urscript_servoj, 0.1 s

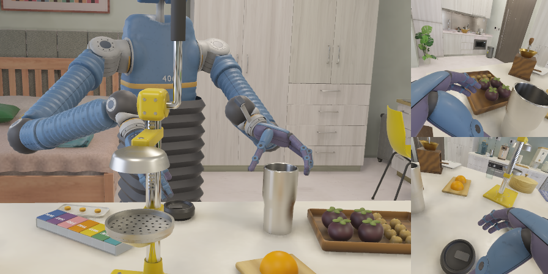R joints 52 43 -38 91 -135 67 -116, 896 -328 82, 20 46 -87, 91 -41 0, 116, tips 15 -27 139, 23 111 142, 6 111 142, -11 112 137. L joints 57 4 -46 77 -11 -78 117, 990 -63 124, 69 -38 -61, -53 -84 -7, 116, tips 15 27 139, 23 -111 142, 6 -111 142, -11 -112 137. Torso joints 398. Camera 1976 -767 461, -87 44 -22, 44 90 2
servoj([0.9007, 0.7533, -0.6607, 1.5853, -2.3568, 1.1608, -2.0265]) # right
rq_move(0) # right
set_thumb([0.015, -0.027, 0.139]) # right
set_index([0.023, 0.111, 0.142]) # right
set_middle([0.006, 0.111, 0.142]) # right
set_ring([-0.011, 0.112, 0.137]) # right
servoj([0.9935, 0.0747, -0.8011, 1.3420, -0.1844, -1.3529, 2.0397]) # left
rq_move(0) # left
set_thumb([0.015, 0.027, 0.139]) # left
set_index([0.023, -0.111, 0.142]) # left
set_middle([0.006, -0.111, 0.142]) # left
set_ring([-0.011, -0.112, 0.137]) # left
set_torso([0.398])

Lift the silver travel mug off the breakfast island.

servoj([0.9009, 0.7507, -0.6621, 1.5827, -2.3584, 1.1595, -2.0261]) # right
set_thumb([0.015, -0.024, 0.140]) # right
set_index([0.023, 0.108, 0.142]) # right
set_middle([0.006, 0.108, 0.142]) # right
set_ring([-0.011, 0.109, 0.137]) # right
servoj([0.9959, 0.0696, -0.8016, 1.3284, -0.1867, -1.3452, 2.0420]) # left
set_thumb([0.015, 0.024, 0.140]) # left
set_index([0.023, -0.107, 0.142]) # left
set_middle([0.006, -0.108, 0.142]) # left
set_ring([-0.011, -0.109, 0.137]) # left
